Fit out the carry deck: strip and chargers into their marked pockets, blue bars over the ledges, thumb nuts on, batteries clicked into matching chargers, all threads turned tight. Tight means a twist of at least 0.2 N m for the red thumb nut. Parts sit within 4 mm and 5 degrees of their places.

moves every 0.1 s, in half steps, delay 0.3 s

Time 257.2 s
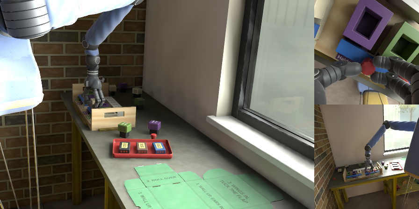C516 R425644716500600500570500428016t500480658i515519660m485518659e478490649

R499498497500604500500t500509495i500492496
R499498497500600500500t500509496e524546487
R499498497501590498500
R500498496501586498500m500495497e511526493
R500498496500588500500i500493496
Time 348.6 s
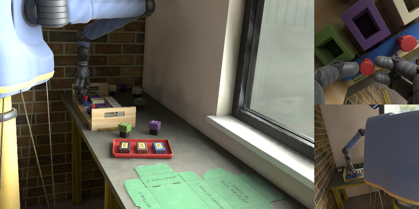C516 R399644778500600499475499403026t500475659i515523660m485523660e487504747

R497498498500406500500
R497498498502406501500e491480504
R498498496502406501500
R498496496500406500500
R498498496500406500500e493480503
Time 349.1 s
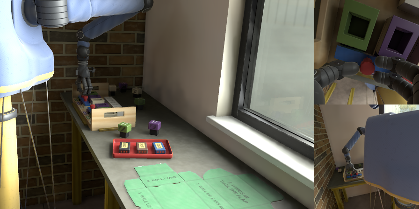C516 R399643778500600500568499427026t500475659i515523660m485523660e484499749

R498498499500406500500
R498496499500406500500
R498498499502406501500e489478503
R499498497502406501500
R499496497501408498500
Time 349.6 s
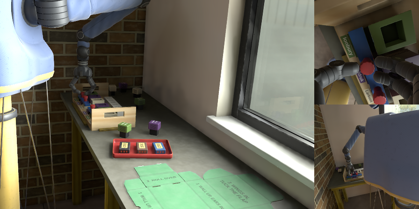C516 R399644778500600500600500509026t500475659i515523660m485523660e481492751

R498496499500436500500
R497498498500474500500
R498498499
hold
Rt500502500i500498500m500498500
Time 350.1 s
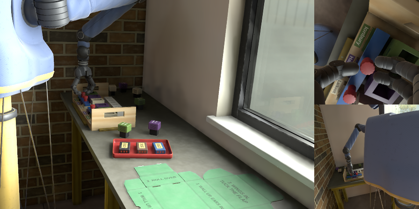C516 R399643778500600500567500574026t500475659i515523660m485523660e477486752

R496500500t500506500i500495500m500495500
R496500500500502500500i500495500e512520496
R497500501500506500500t500499500i500495500m500495500e522530490
R500500500500514500500t500503497i500497498m500498498e523532488
R500500500500540500500t500510494i500493496m500494496
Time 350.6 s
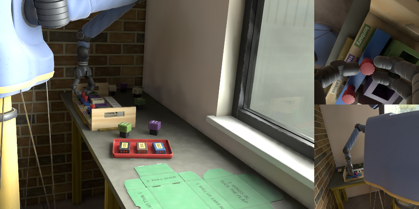C516 R399644778500600500567500574020t500478659i515521660m485521660e477486753

R497500498500572500500t500514492i500492495m500492495
R497498498500590500500t500512494i500493496m500494497
R498498499498594499500t500512494i500492496m500493497
R498498499498594499500t500513493i500491495m500492496e514524492
R497498501500594500500t500514493i500489495m500490496
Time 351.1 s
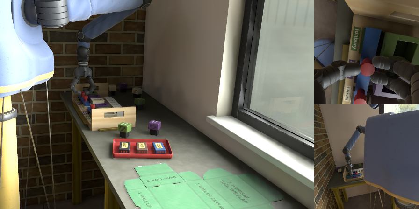C516 R399644778500600501591500542017t500479658i515519659m485518659e482494750

R497498501500594500500e515522490
R498498499500594500500t500513494i500490496
R498498499500594500500t500512494m500491496
R498498499500596500500i500491496e520524486
R498498499502596501500t500511494m500492496
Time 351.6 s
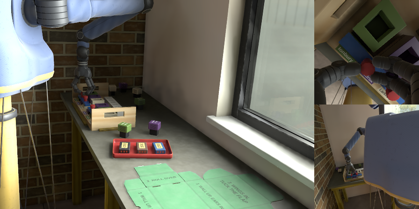C516 R399644778501600500589499454017t500479658i515519660m485518659e484500749

R498498499502594501500t500510495i500492496e518524485
R498498499500594500500
R498498499500594500500m500493497e513520489
R498498499502594501500
R498498499502594501500i500493497
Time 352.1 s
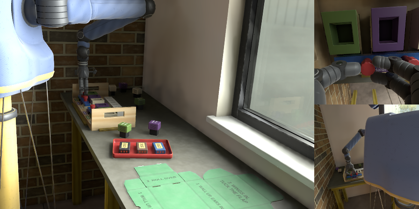C516 R399644779501600499518499402017t500479658i515519660m485518659e487506747

R498498499500592500500t500509496
R498498499500588500500e507516492
R497498498501588498500
R497498498501590498500
R497500498500594500500e504502498
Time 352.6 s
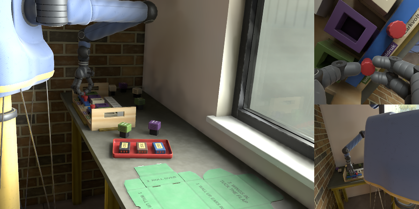C516 R399644779500600499441499419017t500479658i515519660m485518659e490513744

R498498499500594500500
R497498498500594500500
R497500498500594500500e508520491
R498500499498594499500
R497498498498594499500
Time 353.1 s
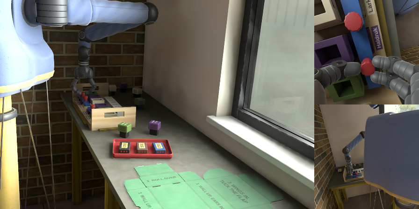C516 R400644778499600500400499503017t500479658i515519660m485518659e492514743

R497498498499594497500e506520494
R497500498499594497500
R497500498498594499500e503518495
R497500498500594500500
R498500499500570500500
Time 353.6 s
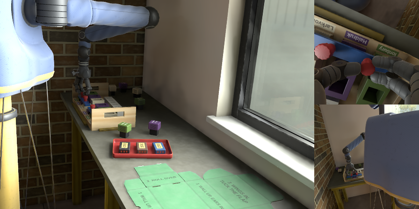C516 R399644778499600500441499580017t500479659i515519660m485518659e493520741

R498498499498530499500
R498498499498506499500
hold
Rt500508497m500494497
Rt500504498i500497498m500497498e499488502
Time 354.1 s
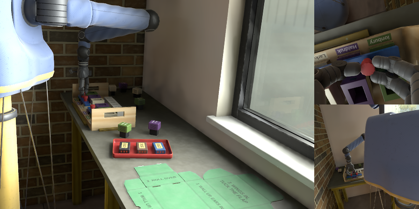C516 R399644778500600501495499600017t500479659i515519660m485518659e494524740

R498494499500498500500t500499500i500501500m500500501e498476503
R498494499500494500500t500498500i500502500m500502500e498474503
R498494499500488500500t500497500i500503500m500503500e498472503
R498494499500462500500t500497500i500503500m500504500
R498496499500430500500i500503500m500503500e497480505
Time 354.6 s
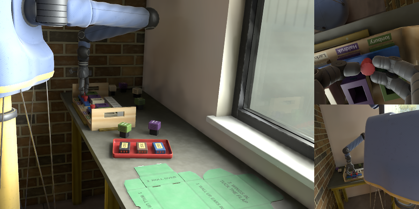C516 R399644778500600501494499600019t500478659i515519660m485519660e493521741

R498498499500412500500m500502500
R497496501500406500500
R497498501500406500500m500501500e495484504
R497498501500410500500
R497498501501412498500e504502498
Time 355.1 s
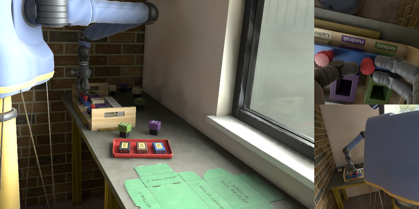C516 R400644778499600500449499586025t500475659i515523660m485522660e492514743

R498498499501412498500
R498498499500408500500
R497496501500406500500e495484504
R496498500500406500500
R496498500500406500500e491480506
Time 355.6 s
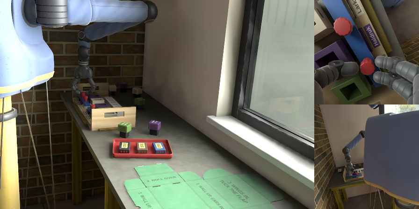C516 R400644778500600500400500508027t500474659i515524660m485523660e491512744

R497498498500406500500
R496496500502406501500e492480505
R497496498502406501500
R497498498503406499500
R496498500501406498500e488482509
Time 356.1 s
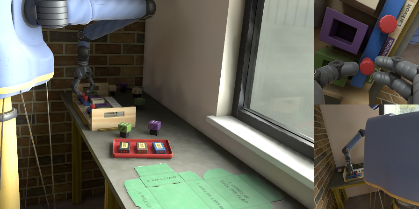C516 R399644779500600499433499426027t500474659i515524660m485523660e488507746

R496498500500406500500
R497496498500406500500e490478505
R498496496500406500500
R497496498500406500500e490478505
R497500498500406500500
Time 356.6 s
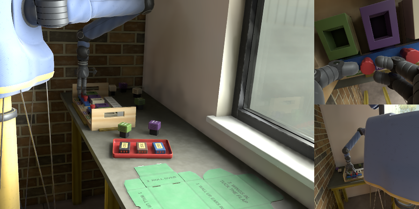C516 R399644779500600500517500401027t500474659i515524660m485523660e485501748

R498498499502406501500e495482501
R498498496502406501500
R498496496500406500500e491478504
R497496498500406500500
R498496499500406500500e488478504
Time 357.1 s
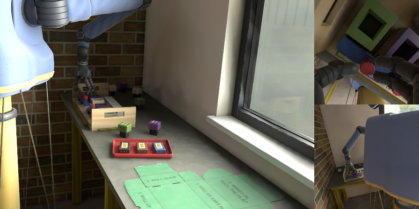C516 R399644778500600500584500445027t500474659i515524660m485523660e482494750

R499498497500406500500
R498498499502406501500e492478502
R498498499502406501500
R499498497500428500500
R498498499500468500500
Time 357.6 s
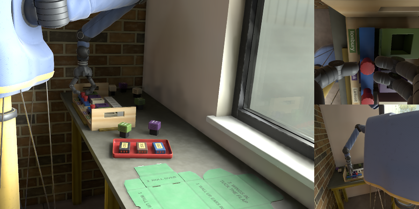C516 R399644778500600500591500540027t500474659i515524660m485523660e478488752

hold
R498496499500500500500
hold
hold
R497500498t500506500i500495500m500495500e503512499
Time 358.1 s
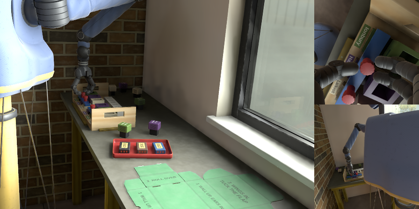C516 R399644778500600500567500574027t500474659i515524660m485523660e476484753

R497502498501504498500e515524495
R498500499500508500500i500495500e520530491
R498498499500518500500t500500499i500499499m500500499e530538485
R498500499500550500500t500506495i500495496m500495497e537566481
R497500501500580500500t500513492i500490494m500491495
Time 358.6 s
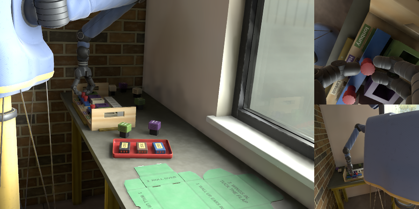C516 R399644778500600500569500573019t500478659i515520661m485520660e477486753

R497498501500592500500t500514492i500489494m500490495
R497498501498594499500
R497496501498594499500
R497496501500594500500t500514493i500488495m500490496
R497498501500594500500e512524491
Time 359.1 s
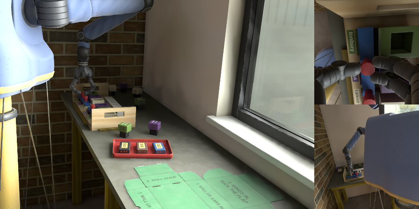C516 R399644778500600500598500519017t500479658i515519659m485517658e484498749

R498498499500594500500t500513494i500489496m500491496
R498498499500594500500t500512494i500490496m500492496
R500498500500594500500t500511494e517520487
R500498500500594500500t500510495i500491496m500493497
R498498499500594500500i500492496
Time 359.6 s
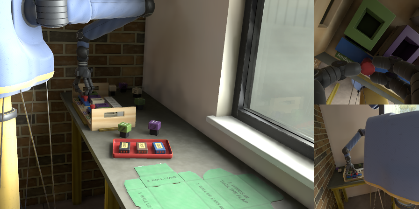C516 R399644778501600500581499441016t500479658i515519660m485517659e486505748

R498498499502594501500m500494497e515522486
R499498497502594501500t500509496i500492497
R499498497500590500500
R499498497500588500500i500493497
R499498497500590500500t500508496
